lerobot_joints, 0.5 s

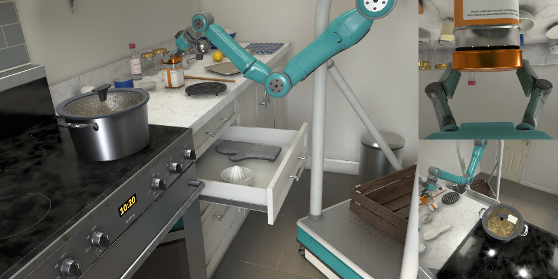R joints 51 43 91 -3 -83 3, 813 -648 1050, 44 -62 -64, 82 58 0, 81. Camera 1402 973 1385, -38 -83 -40, -89 45 -8
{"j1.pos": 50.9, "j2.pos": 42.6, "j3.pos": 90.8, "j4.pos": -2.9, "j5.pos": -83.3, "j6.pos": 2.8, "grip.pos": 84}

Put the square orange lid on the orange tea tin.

{"j1.pos": 50.9, "j2.pos": 41.8, "j3.pos": 90.5, "j4.pos": -2.9, "j5.pos": -82.3, "j6.pos": 2.9, "grip.pos": 74}
